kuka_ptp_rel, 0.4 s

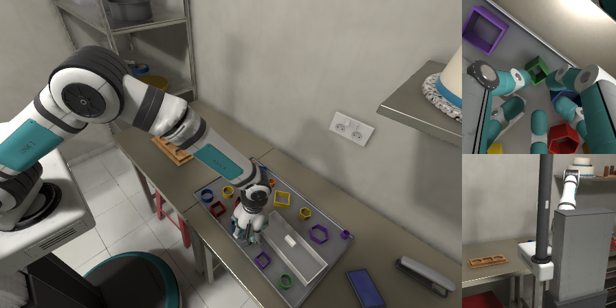R joints 36 47 92 0 41 -108, 528 -343 888, 0 0 -100, 31 95 0, 35, tips 0 -27 147, 23 -7 146, 14 20 146, -14 20 146, -23 -7 146. Torso joints 737. Base. Camera 230 -568 1595, 49 53 -69, 76 -65 3

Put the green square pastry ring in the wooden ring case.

PTP_REL {A1 -0.04, A2 0.94, A3 -0.32, A4 0.00, A5 -0.62, A6 0.05}
GRIP(36.1)
